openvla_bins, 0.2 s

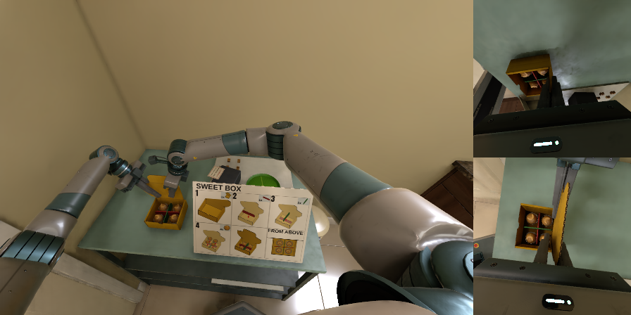R -278 152 762, -34 66 67, 9 -69 72, 15. L -353 165 790, 53 65 55, 9 -69 72, 2. Base. Camera 755, 0 -72 -69

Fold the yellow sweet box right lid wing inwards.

138 128 124 128 128 128 47 128 128 128 128 128 128 0 128 128 128
